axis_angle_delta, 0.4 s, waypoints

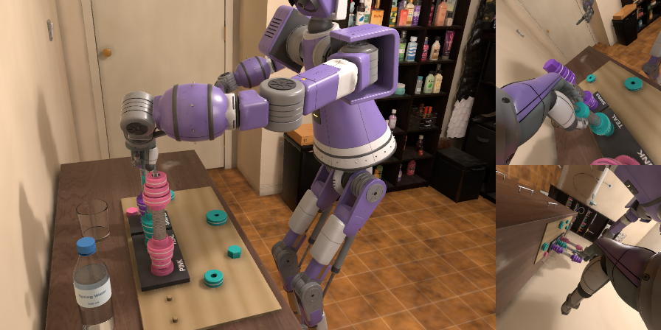R 329 -353 204, 94 30 -15, -30 95 0, 96, tips 15 -12 123, 21 106 124, 4 106 125, -13 107 122. L 581 193 211, 0 0 -100, 6 100 0, 31, tips 15 -23 125, 24 -69 125, 6 -69 125, -10 -42 56. Base. Camera 666 1133 677, -30 -85 -42, -95 32 3

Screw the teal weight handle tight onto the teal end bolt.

right position: 0.0 0.2 0.0; thumb: 0.0 0.0 0.0; ring: 0.0 0.0 0.0
left position: -0.1 0.2 0.0; rotation: 0.01 0.00 1.00 42.3; gripper: 4.0; thumb: 0.0 0.5 0.0; index: 0.0 -0.6 0.0; middle: 0.0 -0.7 0.0; ring: 0.0 0.1 0.2
base: 0.0 0.0 0.0
